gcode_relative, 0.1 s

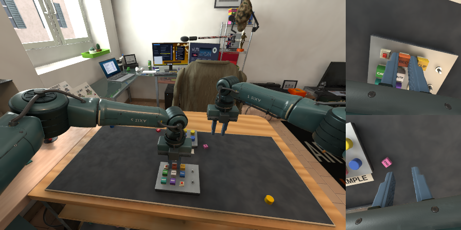R 598 -175 105, 0 0 -100, -8 -100 0, 30. L 466 8 49, 0 0 -100, -6 -100 0, 18. Base. Camera 118 3 491, 85 3 -53, 3 -100 0

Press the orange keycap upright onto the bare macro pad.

T2 G91 G1 X0.0 Y0.1 Z3.1 A0.0 B0.0 C0.0 S0.0
